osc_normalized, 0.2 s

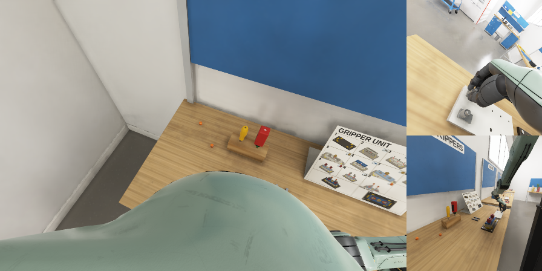R 123 -584 54, 0 0 -100, -98 18 0, 4, tips 20 46 148, 31 69 150, 8 69 150, -13 48 73. Base. Camera 95 15 942, 49 12 -86, 24 -97 0

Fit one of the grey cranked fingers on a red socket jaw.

[0.000, 0.000, 0.022, 0.000, 0.000, 0.000, 1.00, 0.000, 0.000, 0.000, 0.000, 0.000, 0.000, 0.000, 0.000, 0.000, 0.000, 0.004, -0.012, 0.000, 0.000, 0.000]
